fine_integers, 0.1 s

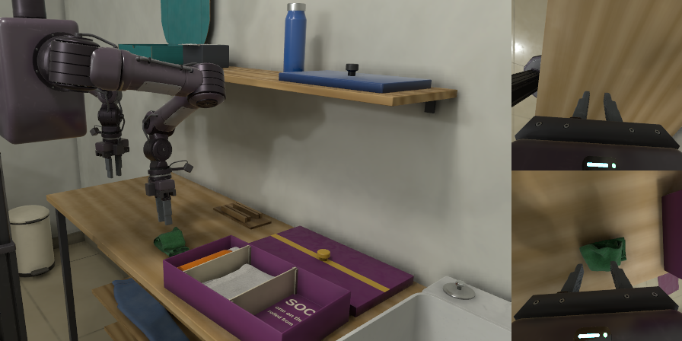R 352 -62 78, -3 -19 -98, -17 -97 19, 50. L 370 333 120, 0 0 -100, 97 24 0, 26. Base. Camera -269 -1209 607, 62 73 -28, 77 -64 2
35197,-6238,7763,29375,-2505,-213,5012,37023,33344,12003,19279,24754,-4,2621,0,0,0

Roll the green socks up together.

35117,-6025,6880,28395,-2416,-352,5012,37002,33319,12004,19278,24748,-7,2621,14,1,-2
